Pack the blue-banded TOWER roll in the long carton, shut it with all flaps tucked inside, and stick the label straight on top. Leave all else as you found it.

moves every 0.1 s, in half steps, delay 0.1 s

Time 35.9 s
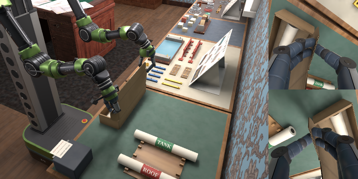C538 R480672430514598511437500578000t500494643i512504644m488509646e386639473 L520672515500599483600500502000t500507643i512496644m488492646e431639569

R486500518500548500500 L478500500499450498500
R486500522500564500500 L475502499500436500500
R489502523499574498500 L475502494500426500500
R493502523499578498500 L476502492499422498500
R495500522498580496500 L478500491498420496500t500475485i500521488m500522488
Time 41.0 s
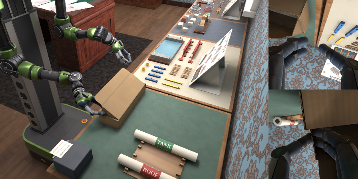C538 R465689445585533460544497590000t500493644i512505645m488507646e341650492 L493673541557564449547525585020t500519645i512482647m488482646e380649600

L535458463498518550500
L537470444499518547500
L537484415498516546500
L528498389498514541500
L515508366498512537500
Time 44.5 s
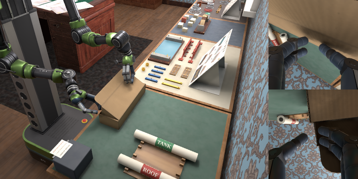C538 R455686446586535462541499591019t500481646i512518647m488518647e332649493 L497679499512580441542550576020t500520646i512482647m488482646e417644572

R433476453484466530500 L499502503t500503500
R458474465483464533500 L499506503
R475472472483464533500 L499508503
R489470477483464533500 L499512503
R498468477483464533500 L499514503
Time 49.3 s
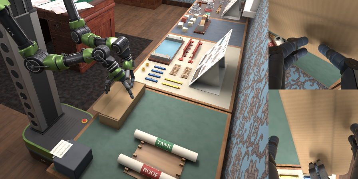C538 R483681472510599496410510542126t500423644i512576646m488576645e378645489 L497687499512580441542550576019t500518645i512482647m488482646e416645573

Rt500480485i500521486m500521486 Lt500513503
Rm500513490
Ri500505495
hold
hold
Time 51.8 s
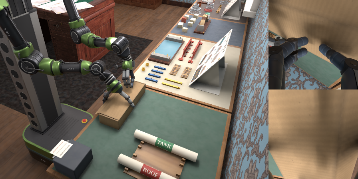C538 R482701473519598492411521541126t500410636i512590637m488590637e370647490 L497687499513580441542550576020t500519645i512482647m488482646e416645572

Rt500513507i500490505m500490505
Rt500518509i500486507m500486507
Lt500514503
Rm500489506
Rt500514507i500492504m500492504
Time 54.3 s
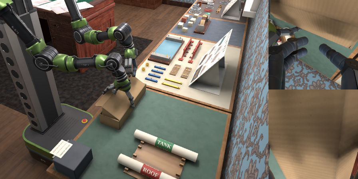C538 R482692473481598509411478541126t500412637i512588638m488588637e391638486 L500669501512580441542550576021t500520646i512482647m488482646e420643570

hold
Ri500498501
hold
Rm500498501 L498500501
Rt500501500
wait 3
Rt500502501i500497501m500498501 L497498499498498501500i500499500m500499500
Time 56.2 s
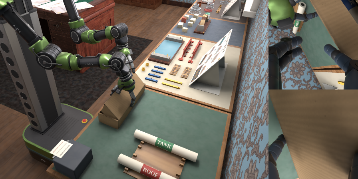C538 R487690470480597510411478541093t500441648i512552649m488552649e397635485 L498666498534558426491581559040t500529646i512472647m488472646e414646576

R510500493 L493490495474464515500
hold
hold
hold
hold
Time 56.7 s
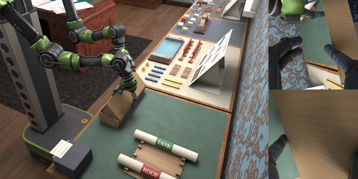C538 R489690469479597510411477541090t500444648i512551649m488551649e400633484 L497664497544550426474586543040t500529646i512472647m488472646e410648579

hold
L498510501
L498520501
Rt500521501i500492501m500493501 L498534501
L499544498
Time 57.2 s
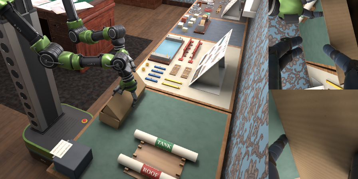C538 R489690469480597510411477541089t500443647i512550649m488550649e400633484 L497665498544550425474586543037t500526645i512472647m488472646e410648579

L499550498t500506501
Rt500524500i500493500 L499554498t500510503
L498550496t500517504
L498544496t500520505
Lt500522505
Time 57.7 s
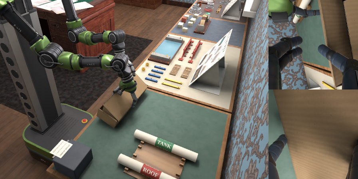C538 R489691469480597509412478542089t500442647i512549649m488548650e399633484 L497672498544550426474586543028t500517642i512472647m488472646e409648581

Rt500523501i500494500m500497500 L498526496t500524505
R500490504t500522501i500495500m500498500 Lt500527505
Rt500522502i500496501m500499500 Lt500529505
Rt500521502 Lt500529504
Lt500527503
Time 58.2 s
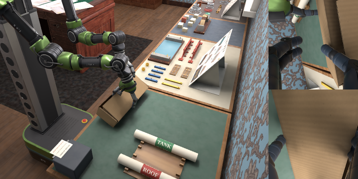C538 R489691469480598509412478542095t500439647i512553649m488551649e399633484 L497674498544551426474586544036t500525644i512472647m488472646e408648581

Rt500528502i500490501m500494501 Lt500524502
Ri500489501m500493501
Rt500514502i500494501m500496501 L499518498
R498492505t500499500i500500501m500499500
R496492506501496502500t500498500i500502500m500501500 L497520499
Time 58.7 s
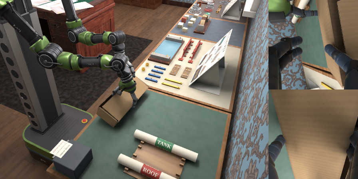C538 R489691469481598509412479542097t500438646i512554649m488552650e399634484 L497674498544551426474586544042t500531646i512472647m488472646e409648580

R495490507t500498501i500504500m500504500 L496522500t500520501
R494490505500498500500t500499501i500506500m500506500 L493522503t500518501
R494490505502500499500t500495501i500515499m500516499 L491520504t500515501
R491492504502500499500t500489498i500527495m500528495 L488520503t500514501
R491494504502500499500t500488496i500531491m500532491 L488520503t500513501
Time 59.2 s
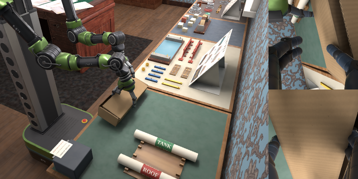C538 R488691470483598507410482541105t500430646i512553651m488552651e396635485 L496675498544551426474586544046t500534647i512472647m488472646e408648581

R490492503500500500500t500493497i500532488m500534487 L488520503t500512500
R488494503501500502500t500499499i500531486m500533485 L488520503t500512500
R490492503501500502500i500530486m500533484 L489520501497500499500
R490494503i500528486m500532484 L490520503t500514501
Ri500527486m500532483 L492520502
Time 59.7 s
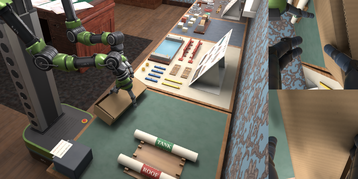C538 R487691471490599505410489542126t500422643i512571647m488569648e391638486 L495675499544551426474586544040t500529645i512472647m488472646e407648582

Ri500527485m500532482 L494520501
Rm500531481
Ri500525485m500531480
R495496503503496512500m500531480 Lt500519502
Ri500523486m500531480 Lt500520502
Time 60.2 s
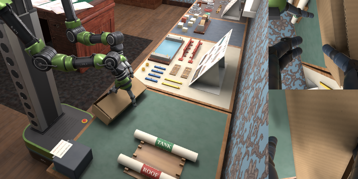C538 R486691471492600505410490543126t500422644i512578644m488575646e390639486 L495675499544551426475586544037t500526645i512472647m488472646e406649582

Lt500521502
R496494500i500520488 Lt500522502
Ri500519489
R499494498501496506500 L496518497t500523502
R501492497497496499500i500518490m500529482 L499514498t500524501
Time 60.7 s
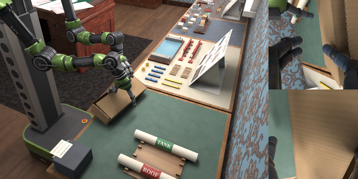C538 R486691471492600504410491543126t500422644i512580643m488576645e389639487 L494675499544551426474586544037t500526645i512472647m488472646e406649582

R505490496492498488500 L499510498500500500500
R505488497489500481500i500516491 L502508499t500524501
R505486497486500480500i500513492
R504484498487498482500i500510494m500522484 Lt500521501
R504484500487498482500i500506496m500519486 Lt500518501
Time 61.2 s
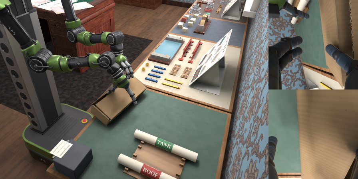C538 R488689470508600496411509544126t500422644i512588640m488585642e383642488 L495674498544551426474586544044t500533646i512472647m488472646e407648581

R504482500487498482500i500503499m500516488 Lt500516501
R503482501487498482500i500499501m500513490 Lt500514501
R502480499486498480500i500495503m500510492 Lt500511501
R500480500486498480500i500492505m500508495 Lt500509500
R499480503486498480500i500490506m500506496 Lt500506500
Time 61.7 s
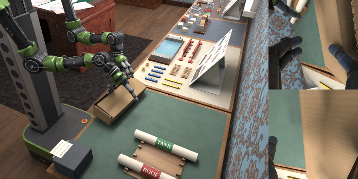C538 R489686469524596484414528542126t500422644i512590638m488588639e375645490 L495675499544552426474586545050t500539647i512472647m488472646e407648582

R499482503489500481500i500488507m500504498 L498504501t500503500
R497486504490500485500i500486507m500502498 Lt500501500
R499490503495500489500i500485507m500500499 Lt500498500
Ri500484507m500499499 Lt500495500
Ri500485506m500500499 Lt500493499
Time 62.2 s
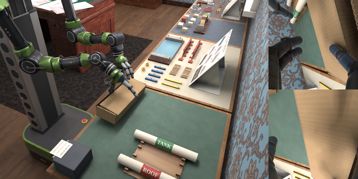C538 R489683469535591477418541539126t500422644i512582643m488583642e369647491 L495676499544551426474586544050t500539647i512472647m488472646e406649582

Ri500488505m500499500 Lt500493499
Rm500499501 Lt500494499
Rm500499502 Lt500495499
Rm500499501
Ri500496502m500500501
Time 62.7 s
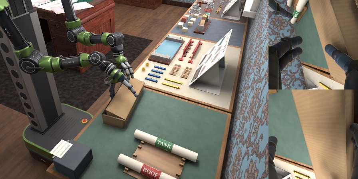C538 R489683469535591477418541539126t500422644i512573647m488579644e369647491 L495676499544551426474586544041t500530645i512472647m488472646e406649582

Ri500497501m500500501
Rm500501500
Ri500498500
Ri500499500m500502499
R496498500i500500499 L499500503500498500500
R491494500i500501500m500502499 L500500504499494498500
R487490502i500502499 L502502508499490498500
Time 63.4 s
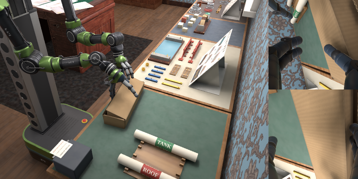C538 R489683469535591478417541539126t500422644i512573646m488576646e369647491 L495676499544551426474586544040t500529645i512472647m488472646e406649582

R484484503i500503499m500503498 L503504510499484498500
R487482506502498504500m500501499 L503508510498484501500
R490488507507494510500i500502499m500499500 L501512506498484501500
R499492507513488518500 L500518504
R503496507519482526500 L499520503500494500500
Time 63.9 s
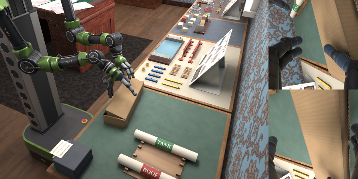C538 R487681470533592479416539538126t500422644i512576645m488578644e368647491 L496677500550550430471586541040t500528645i512472647m488472646e404649583

R508498507521480530500 L500522500t500501501
R507498505520480532500 L500522500
R506498504517484530500 L498524501
R505496502513492527500 L498524501
R503496501509496522500 L498520501499500498500
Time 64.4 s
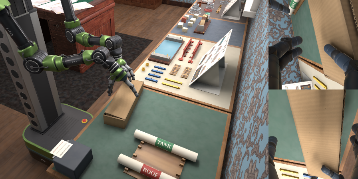C538 R488681471516598494407518531126t500422644i512577645m488577645e378645489 L496682501552551431469586540040t500529646i512472647m488472646e404649583

R503496501506500517500 L498518501
R502498499504500513500 L498512501
Lt500501500
hold
L497502499t500502500
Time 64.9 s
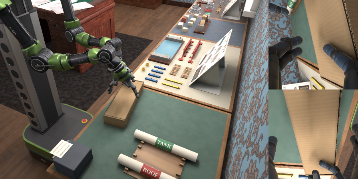C538 R489681472504600499405505530126t500422644i512577645m488577645e385642487 L496685501552550431470587540039t500528646i512472647m488472646e403649584

R497498499 Lt500503500
hold
Lt500504500
hold
hold
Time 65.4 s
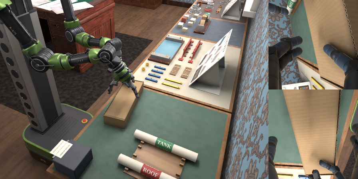C538 R489681471504600499405504531126t500422644i512577645m488577645e385641487 L496685501553550431470587540039t500528645i512472647m488472646e403649584

hold
R492490493505512502500t500504502i500496502m500495502 L498494501t500497501i500506500m500505500
R484478481510526506500t500511502i500490502m500489502 L498488501
R474464466518546514500 L496480502t500496500
R466456457522560518500t500512501i500487501m500488501 L496472502t500494500i500506500m500505500
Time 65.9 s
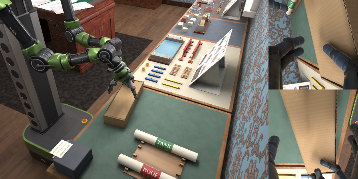C538 R487679470502600502407501538125t500428645i512571647m488570646e385641487 L496684501552550431470586540034t500526646i512476647m488476646e403649584

R458454449524568522500t500512500i500489500m500488500 L496470502t500494500i500506500m500505500
R454456447525572524500t500511500i500489500m500489500 L497470504t500495500
R452458443527574523500t500511500i500490500m500489500 L497470504t500495500i500506500m500505500
R452464441527574523500t500511500i500489500m500489500 L495472504t500494500i500506500m500505500
R449470440527574524500t500511500i500489500m500489500 L495476504i500506500
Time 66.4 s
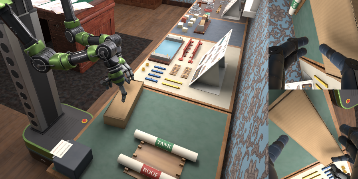C538 R479670460493598520436480574092t500445646i512554647m488554647e391638482 L495679501552550431470587540019t500519646i512484647m488482646e403649584

R448476439527574524500t500511500i500489500m500489500 L495480504t500495500i500505500m500505500
R445482438527574523500t500511500i500489500m500488500 L495484504t500495500m500505500
R443488437527572520500t500511500i500489500m500488500 L495488504499500503500
R438494437529572510500t500511500i500488500m500488500 L495492504500502509500t500496499i500504499
R434500437531572500500t500512500i500488500m500488500 L496494506502506513500t500491496i500508497m500506498
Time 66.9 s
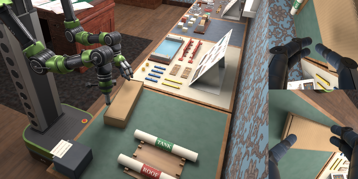C538 R469666448495591542484458589059t500461646i512538647m488537647e393635473 L495676502552550431469586540006t500512646i512489647m488488646e403649584

R425506436531574491500t500513500i500488500m500488500 L497494508502510517500t500499500i500501500m500502500
R420510436532574489500t500513500i500487500m500487500 L498494510502510519500t500502501i500498501
R415514439531574487500t500504499i500496499m500497499 L498494510501510520500i500496501m500499501
R413516440531574487500t500514495i500488497m500489497 L496496511501510520500
R412516443531574487500t500502499i500498499m500499499 L499496512501510520500
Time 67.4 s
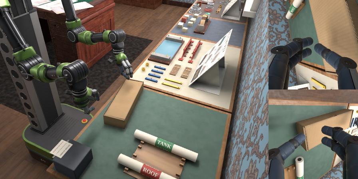C538 R455668436526579556524438575030t500476646i512524647m488523646e381640467 L494675503542557429462582543003t500511645i512491647m488490646e407648582

R413518444531572487500t500513496i500490498m500490498 L499496512501510520500
R417520447531572485500t500498502i500500501m500500501 L500496513502510519500
R420520450530572483500t500505499i500495499m500495499 L500496513502510519500
R425522454525574479500t500514494i500488496m500488496 L498496514501510520500
R428522462521574474500t500496501i500502501m500502501 L501496515500510518500
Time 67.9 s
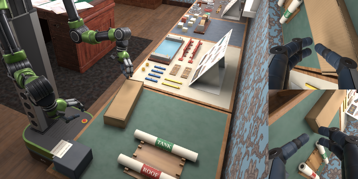C538 R439672424561562549547422541014t500485644i512516645m488516645e364646469 L494675505529562427454576546004t500511646i512490646m488490647e412647580

R432526466517574472500 L499496516499510516500
R436526469516572468500t500488505 L500496518498510514500
R438530468513572467500 L500498518496508511500
R439532465513574467500 L500498518495506507500
R438536459513574467500 L498500519493504503500
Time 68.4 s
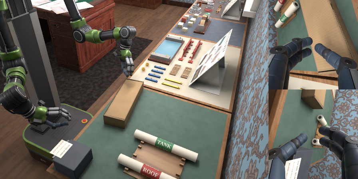C538 R427677416589542517542409508021t500480645i512519646m488518646e350650484 L494674508518563425450572548004t500511646i512490646m488490647e417646579

R434538447513572467500 L498498519490502503500
R433546421503558465500 L497500521492502502500
R431552395494542465500 L499500521492502502500
R440550389487526469500 L498500519495502503500
R452542401486518476500 L500500513495502503500
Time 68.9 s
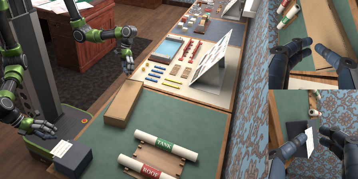C538 R414685401596520480518402491021t500480646i512519646m488519646e345650495 L493674512515559421449573545004t500511646i512490646m488490647e417646581

R469526435
hold
R493502490
R497500499
hold
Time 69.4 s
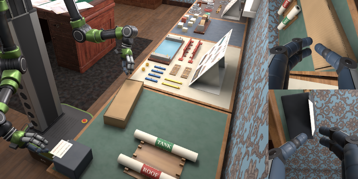C538 R409689390596510474510401495021t500480646i512519646m488519646e346650488 L493674513514558420449573544004t500511646i512490646m488490647e416646582

hold
L498498501
hold
R500498504
hold
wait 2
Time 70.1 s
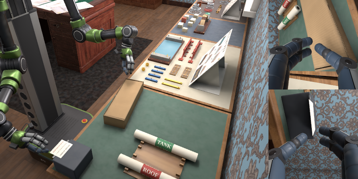C538 R410689390596511474510401495021t500480646i512519646m488519646e346650488 L493674513514558420449573544004t500511646i512490646m488490647e416646582

hold
R506502499
R514504497
R523504493
R529502491
R531500490
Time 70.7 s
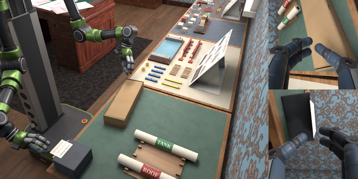C538 R412690389596511474510401495021t500480646i512519646m488519646e347650487 L493674513514558420449573544004t500511646i512490646m488490647e416646582

R529500491
R523500493
R519498493
hold
R505498497
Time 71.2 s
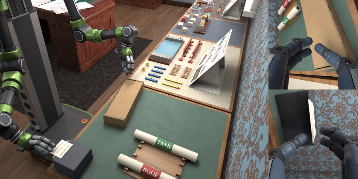C538 R417690387596511474510401495021t500480646i512519646m488519646e348650484 L493674513514558420449573544004t500511646i512490646m488490647e416646582

hold
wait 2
Rt500504500i500496500m500497500
Rt500505500i500495500m500496500
Rt500505500
Rt500505500i500495500m500496500
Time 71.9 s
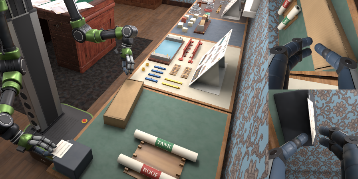C538 R418690387596511474510401495017t500483646i512517647m488517646e348650483 L493674513514558420449573544004t500511646i512490646m488490647e416646582

Rt500505500i500495500m500496500
Rt500505500i500495500m500496500
Rt500505500i500495500m500496500
Rt500505500i500495500m500496500
Rt500505500i500495500m500496500
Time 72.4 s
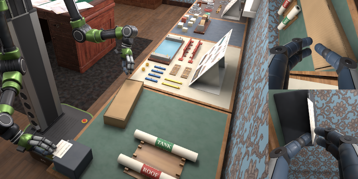C538 R418690387596511474510401495005t500489646i512510647m488512646e348650483 L493674513514558420449573544004t500511646i512490646m488490647e416646582

Ri500495500m500496500
Rt500501500i500500499m500496501
Rt500502499i500498499m500499500
Rt500514493i500490495m500492496
Rt500525485i500480490m500483490
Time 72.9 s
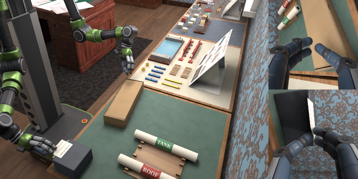C538 R418690387596511474510401495000t500492646i512508647m488508647e348650484 L493674513514558420449573544004t500511646i512490646m488490647e416646582

Rt500531479i500474486m500477486
Rt500529480
hold
hold
hold
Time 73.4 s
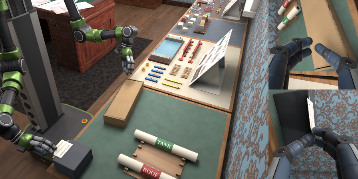C538 R418690387596511474510401495000t500495644i512506646m488507646e348650483 L493674513514558420449573544004t500511646i512490646m488490647e416646582

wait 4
R496496502493498503500
R496494502483498506500
R497492504472496511500
R497490504465496515500
R497488504459496520500
R498488505457496521500
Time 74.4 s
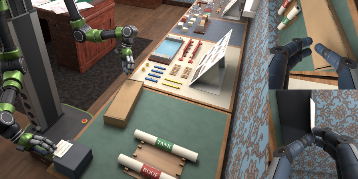C538 R418690387596512474514401505000t500495644i512506646m488507646e347650485 L493674513514558420449573545004t500511646i512490646m488490647e416647582

R498488505457496521500
R499488507457494521500
R499490507457494521500
R500488509454494520500t500527482i500475486m500477487
R500488509454496520500
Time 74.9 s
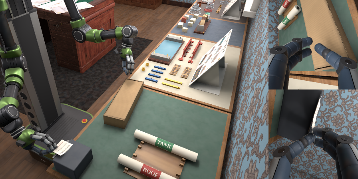C538 R418688387595518473526409533000t500495644i512506647m488507646e346650491 L493674513514558420449573544004t500511646i512490646m488490647e416646582

R500488509454496520500
R503488507457496521500
R504490509457494521500
R504488509457494521500
R503488512456494519500
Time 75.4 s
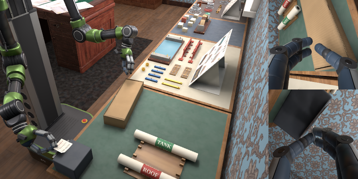C538 R419686389592523470537431561000t500495644i512506646m488507646e344650497 L493674513514558420449573544004t500511646i512490646m488490647e416646582

R503490512456496519500
R504486513456496519500
R507484519456496519500
R510480526459496520500
R514476533468496516500
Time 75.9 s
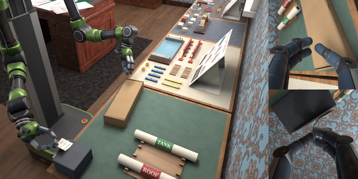C538 R420684390590526466543455578000t500495644i512506646m488507646e341649502 L493674513514558420449573544004t500511646i512490646m488490647e416646582

R517470539478498509500
R517464540494498501500
R516458537508500494500
R513454531523502489500
R511454528531504485500
